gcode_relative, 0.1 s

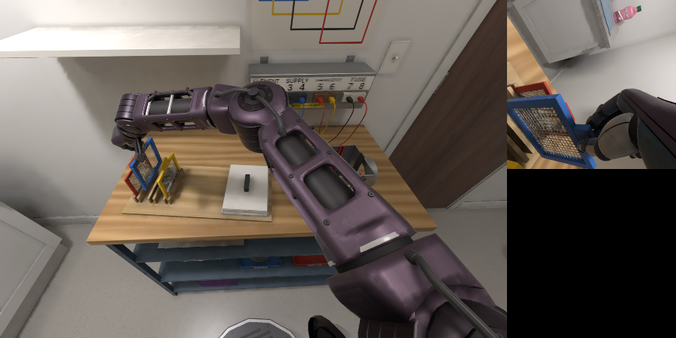R 647 129 193, 46 -20 -87, 40 92 0, 4, tips 12 33 105, 18 50 105, 3 50 105, -8 34 56, -18 33 50. Base. Camera 127 -28 568, 64 -23 -73, -34 -94 0

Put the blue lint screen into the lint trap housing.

G91 G1 X-1.8 Y-5.2 Z22.2 A0.0 B0.0 C0.0 S0.0
